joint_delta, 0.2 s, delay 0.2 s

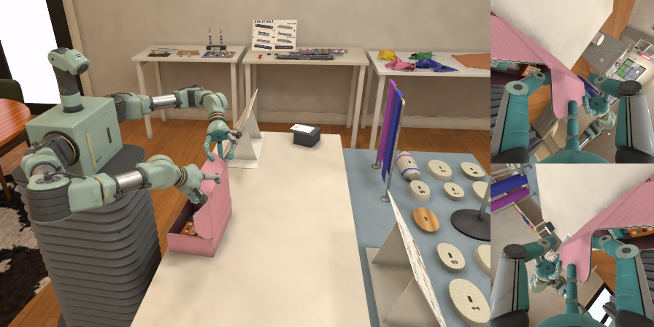R joints 109 53 -111 115 -76 32 31, 514 -97 274, 31 74 -59, -90 3 -43, 56, tips 0 -36 147, 31 19 147, -32 17 147. L joints 81 50 -72 112 -97 58 30, 518 74 276, 26 -76 -59, 90 -3 43, 56, tips 0 36 146, 32 -19 147, -31 -17 146. Torso joints 344. Base. Camera 851 -1123 942, -18 86 -48, 98 19 -2

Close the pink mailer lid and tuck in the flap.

R498501502499501502489498t500500500i500495500m504504500 L499500500501500498491499t500500500i501504500m502497499
